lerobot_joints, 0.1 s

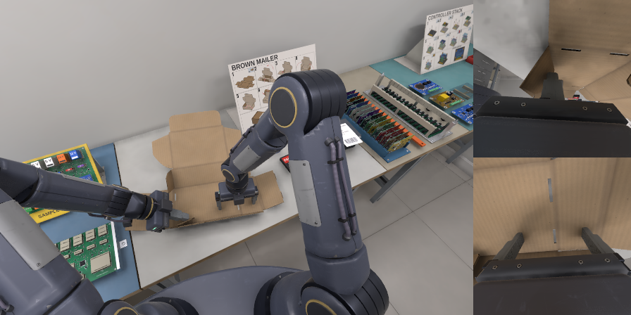R joints -25 52 -11 111 -26 25 42, 404 -76 815, 0 0 -100, 1 -100 0, 110. L joints 17 44 5 121 42 27 37, 371 102 844, 1 -67 -74, 100 1 0, 0. Torso joints 537. Base. Head -10 52. Camera 44 -12 1544, 61 -11 -79, -17 -98 0
{"right_j1.pos": -24.7, "right_j2.pos": 52.4, "right_j3.pos": -10.5, "right_j4.pos": 111.2, "right_j5.pos": -25.8, "right_j6.pos": 25.2, "right_j7.pos": 41.6, "right_grip.pos": 100, "left_j1.pos": 17.4, "left_j2.pos": 43.8, "left_j3.pos": 4.9, "left_j4.pos": 120.6, "left_j5.pos": 42.5, "left_j6.pos": 27.2, "left_j7.pos": 37.1, "left_grip.pos": 0, "t1.pos": 536.5, "forward.pos": 0.0, "left.pos": 0.0, "turn_left.pos": 0.0, "pan.pos": -10.0, "tilt.pos": 51.9}

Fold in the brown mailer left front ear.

{"right_j1.pos": -24.3, "right_j2.pos": 54.5, "right_j3.pos": -10.8, "right_j4.pos": 110.8, "right_j5.pos": -26.2, "right_j6.pos": 23.6, "right_j7.pos": 41.7, "right_grip.pos": 100, "left_j1.pos": 16.9, "left_j2.pos": 43.2, "left_j3.pos": 4.0, "left_j4.pos": 119.8, "left_j5.pos": 41.7, "left_j6.pos": 28.7, "left_j7.pos": 38.0, "left_grip.pos": 0, "t1.pos": 535.2, "forward.pos": -0.1, "left.pos": 0.1, "turn_left.pos": 0.0, "pan.pos": -10.2, "tilt.pos": 51.9}
